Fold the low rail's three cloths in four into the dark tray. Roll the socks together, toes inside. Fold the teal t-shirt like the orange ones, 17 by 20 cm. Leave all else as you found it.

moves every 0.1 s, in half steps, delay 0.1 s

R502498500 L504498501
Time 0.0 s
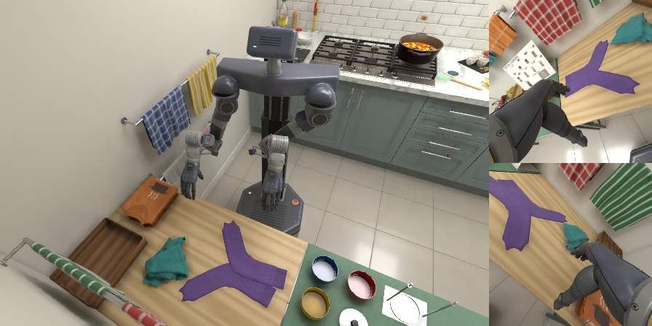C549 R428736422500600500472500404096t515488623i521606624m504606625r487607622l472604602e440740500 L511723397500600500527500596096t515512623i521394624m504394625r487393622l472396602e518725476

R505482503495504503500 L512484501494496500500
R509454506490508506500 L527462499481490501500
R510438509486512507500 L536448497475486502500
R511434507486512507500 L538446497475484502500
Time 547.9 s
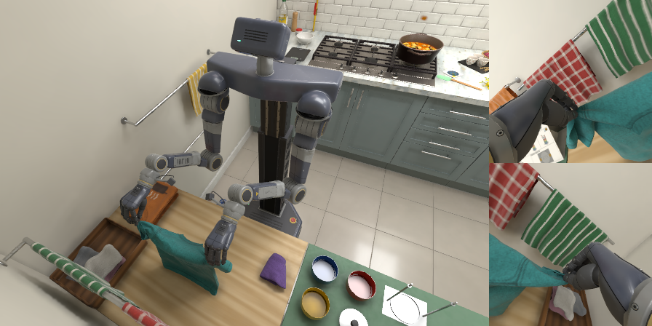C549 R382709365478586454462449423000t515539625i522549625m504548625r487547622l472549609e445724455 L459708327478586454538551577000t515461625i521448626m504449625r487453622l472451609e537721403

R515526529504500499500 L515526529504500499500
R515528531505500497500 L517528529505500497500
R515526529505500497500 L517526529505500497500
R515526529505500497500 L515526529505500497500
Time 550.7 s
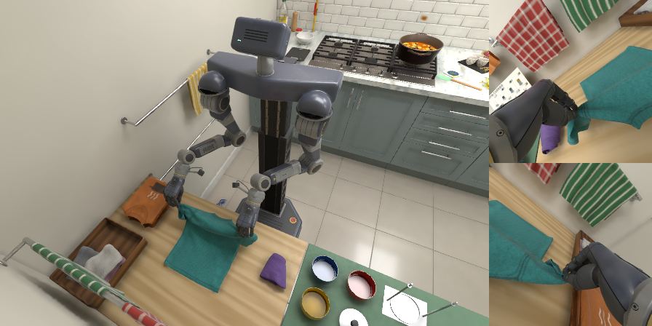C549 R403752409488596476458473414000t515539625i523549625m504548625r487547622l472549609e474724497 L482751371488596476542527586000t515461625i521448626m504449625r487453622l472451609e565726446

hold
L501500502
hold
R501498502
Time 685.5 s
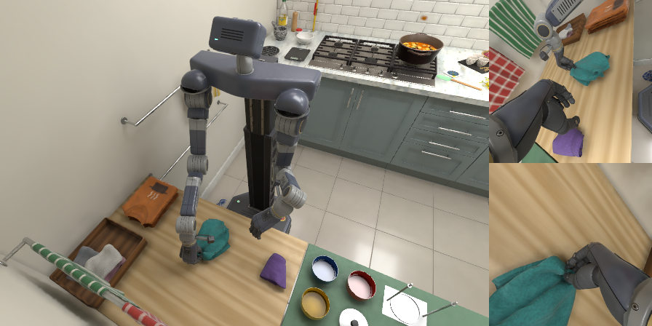C549 R432774357513591540471542414008t515537624i522560626m503561626r486563623l470563611e432713438 L503738369500600500597500524028t515474624i521432625m504432625r488432622l472429609e529729434

Rt500485499i499512499r501509499
Rt500496499i499505500l501504499
Ri500502501m500501500
Rt500501501
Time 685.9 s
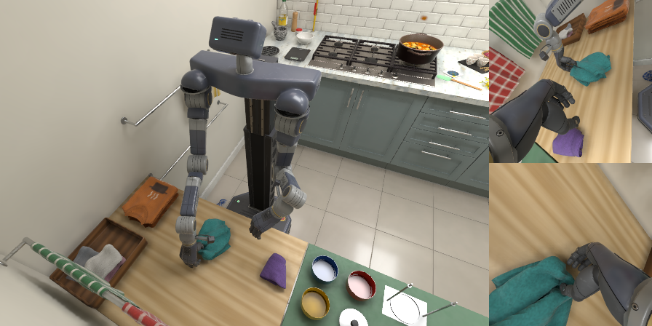C549 R432774357513591540471542414043t515518624i521576625m504575625r487575622l473577609e432713438 L503738369500600500597500524028t515474624i521432625m504432625r488432622l472429609e529729434

hold
hold
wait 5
R497494497 L487502493499496496500t500508500i500493500m500493500r500493500l500493500
R494488492 L473504483500494494500
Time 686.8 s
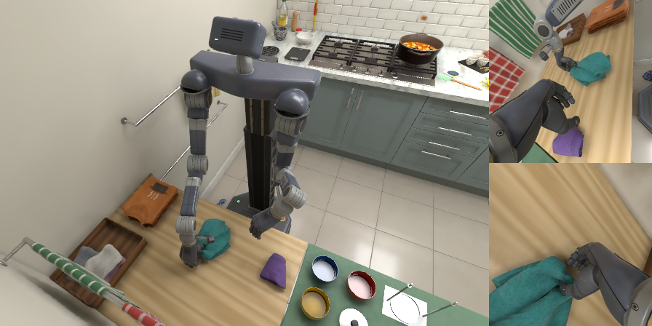C549 R432774357513591540471542414042t515519625i521575626m504575625r487576622l473578609e432713438 L502739368500600500597500525028t515474624i521431625m504432625r488431622l472429609e529729434

R492484490 L466504479501492494500t500506500
R492484490502498499500 L468504479501492494500
R493480496500498500500 L466506481502492492500
R493476504498498501500 L463510482506492493500
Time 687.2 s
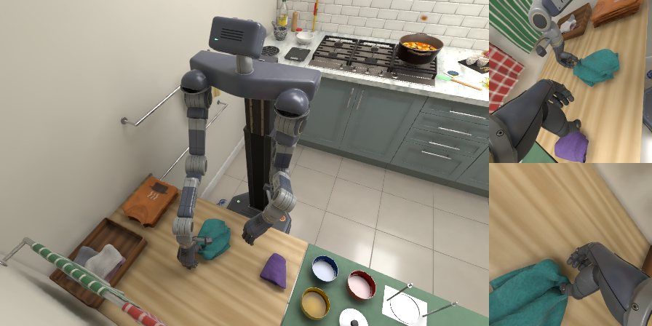C549 R430771355513590541472543414042t515519625i521575626m504575625r487576622l473578609e431711435 L495740363505600502595494530042t515481624i521425625m504425625r488425622l472423609e526728431

R492476506496498501500 L463512482505492495500
R492476506496498501500 L463512482505492495500
R493476504498498501500 L461512484505494495500
R493476504498498501500 L461512482505494495500
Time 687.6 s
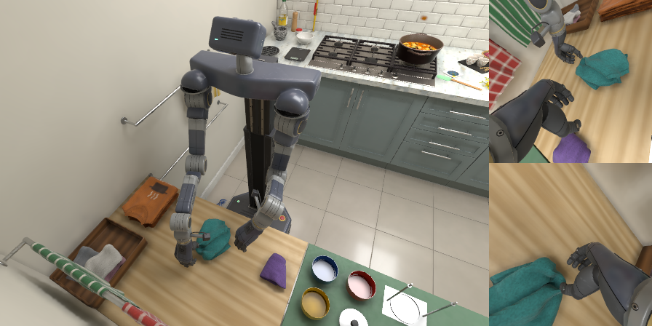C549 R428766355512592538473540412042t515519625i521575626m504575625r487576622l473578609e431712437 L487743359510599508593488536042t515482624i521425625m504425625r488425622l472423609e522727426

R493476504496498501500 L463512482506492493500
R492478506 L463512482508492494500
R486482513497502495500 L462514480511492497500
R480486522494504490500 L463516476515490500500e462482470
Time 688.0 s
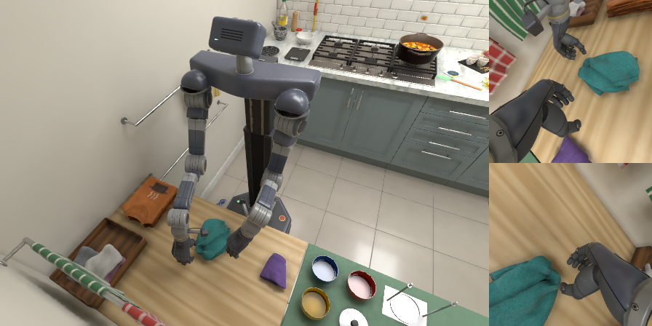C549 R426761356511593536474538411042t515519625i521575626m504575625r487576622l473578609e430713438 L479746355514598515590481540042t515482624i521425625m504425625r488425622l472423609e516725421

R479488528492506490500 L463516474516490502500
R479488528494506490500 L463514474516490500500
R477488525495506488500 L463514474516488500500
R480488524495508488500 L465516475516488500500
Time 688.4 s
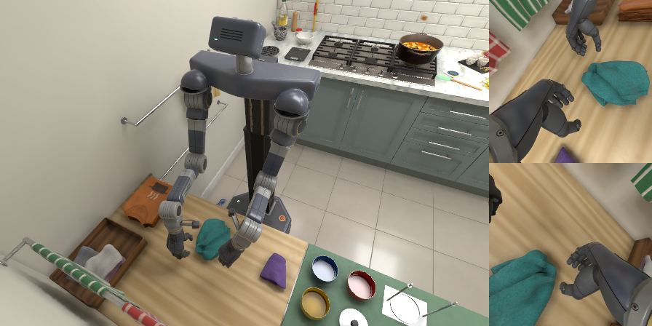C549 R422758361520593531473535410042t515519625i521575626m504575625r487576622l473578609e429717444 L470750349512595529587476544042t515482624i521425625m504425625r488425622l472423609e509721413

R479488526495508488500 L465516475516490500500
R480488524494506490500 L467514475514490502500
R488492515 L481508485508494500500
L495502497
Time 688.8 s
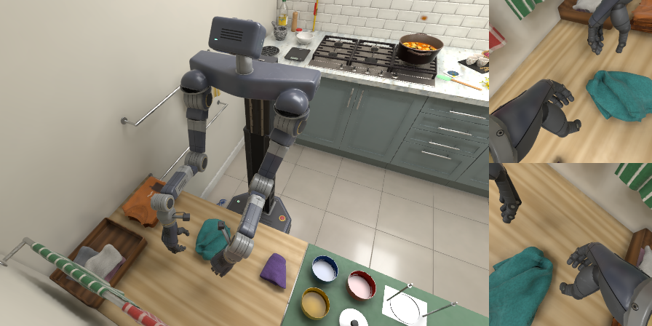C549 R417756365529592525471534410042t515519625i521575626m504575625r487576622l473578609e428720449 L463753344509591541583470547042t515482624i521425625m504425625r488425622l472423609e503715405

R501498502500500500500
hold
hold
hold
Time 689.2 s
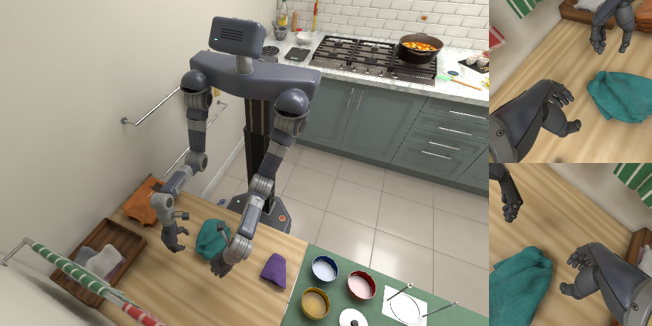C549 R417756366529592525471534410042t515519625i521575626m504575625r487576622l473578609e428720449 L462754343509591541583470547042t515482624i521425625m504425625r488425622l472423609e503714404

L501498502
hold
L501498504
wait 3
R503502503502512500500
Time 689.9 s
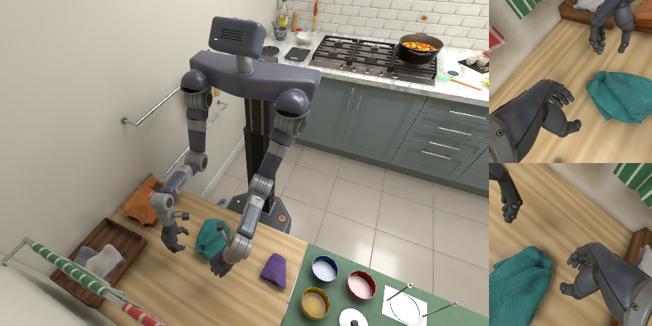C549 R417756366529592525471534410042t515519625i521575626m504575625r487576622l473578609e428720449 L462753344510591541583470547042t515482624i521425625m504425625r488425622l472423609e503714405

R507506506504526501500
R506508508506530501500
R506506508506530501500
R506506508506530501500
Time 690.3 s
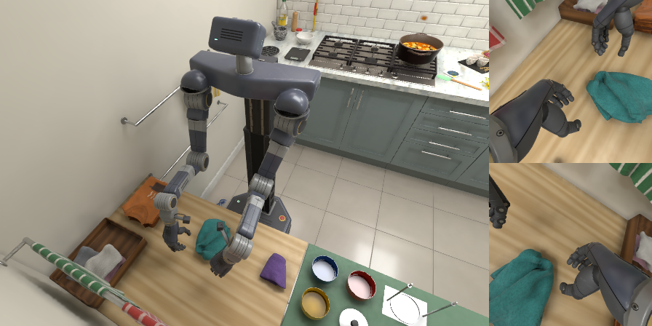C549 R418757366533592523455536418042t515519625i521575626m504575625r487576622l473578609e429721450 L462753344510591541583470547042t515482624i521425625m504425625r488425622l472423609e503714404

R506506508506528501500
R506506508506528501500
R506506508506530501500
R506506508506530501500
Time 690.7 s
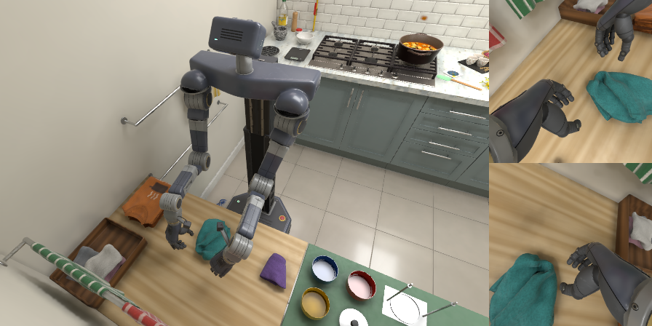C549 R420759368537591519438539433042t515519625i521575626m504575625r487576622l473578609e431721451 L462753344510591541583470547042t515482624i521425625m504425625r488425622l472423609e503714404

R506506508506528501500
R506506508508528502500
R506506508508528502500
R505506505506530501500
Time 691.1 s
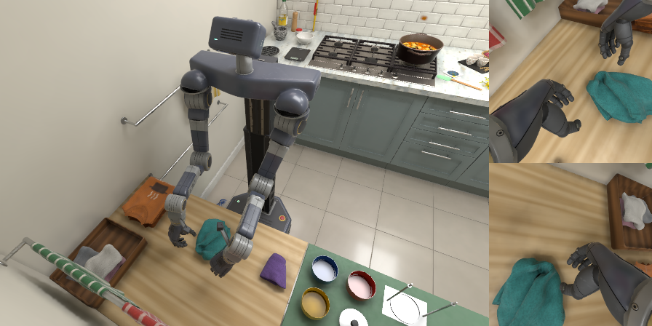C549 R421761369539591515424541450042t515519625i521575626m504575625r487576622l473578609e433721451 L462753344509591541583470547042t515482624i521425625m504425625r488425622l472423609e503714404

R506506508506530501500
R506506508506528501500
R506506508506528501500
R508506508506528501500
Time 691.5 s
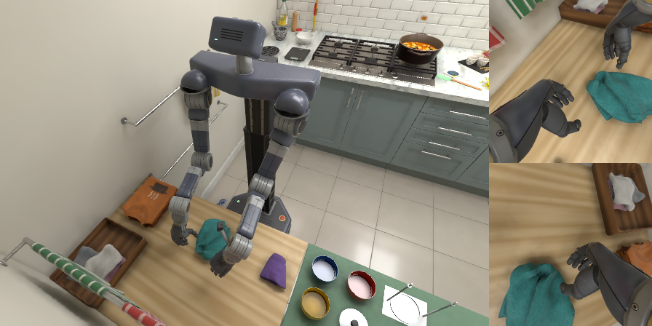C549 R422762370541590510414542471042t515519625i521575626m504575625r487576622l473578609e435721450 L462753344509591541583470547042t515482624i521425625m504425625r488425622l472423609e503714404

R506506508506528501500
hold
R501500502500504500500
hold
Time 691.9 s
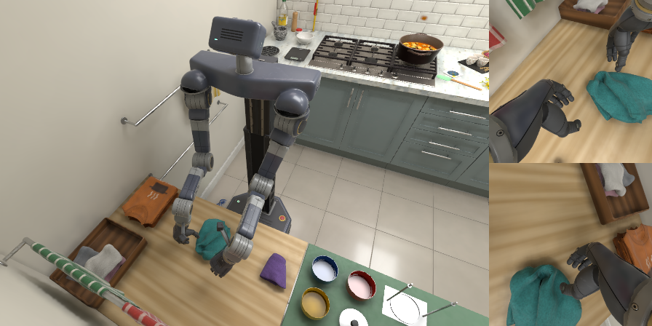C549 R423763371542591506411542486042t515519625i521575626m504575625r487576622l473578609e436720449 L462753344509591541583470547042t515482624i521425625m504425625r488425622l472423609e503714404

hold
R491496504500488500500 L493502502500498500500
R482492508500474500500 L486504505500496498500
R477490509500470500500 L482506506501494496500
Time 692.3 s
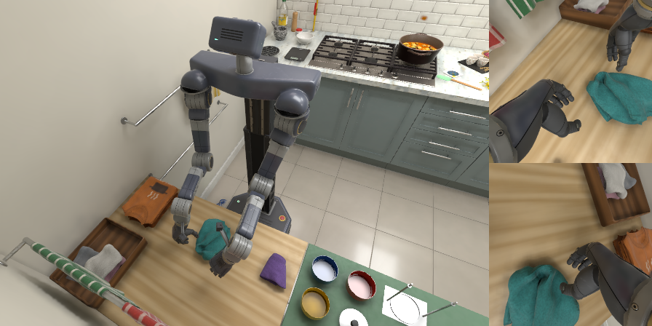C549 R422763371542591509412542480042t515519625i521575626m504575625r487576622l473578609e435720449 L461754344509591541582470548042t515482624i521425625m504425625r488425622l472423609e503714405

R478490507500470500500 L482506506499494496500
R480490507500470500500 L482504506499496498500
R480490507500470500500 L482504506500496498500
R480490507500470500500 L482506506501494496500
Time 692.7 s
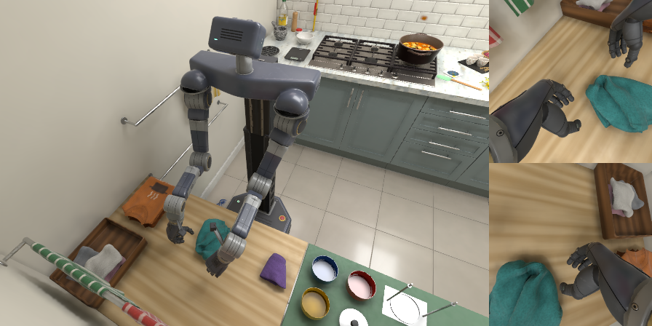C549 R417761373538590518419543460042t515519625i521575626m504575625r487576622l473578609e433721450 L457755345510590542580467551042t515482624i521425625m504425625r488425622l472423609e501714405

R480488507500470500500 L482506506501494496500
R480490507500470500500 L482504506500496498500
R480492507500472500500 L482506506500496498500
R484494506499474498500 L482510506501494496500
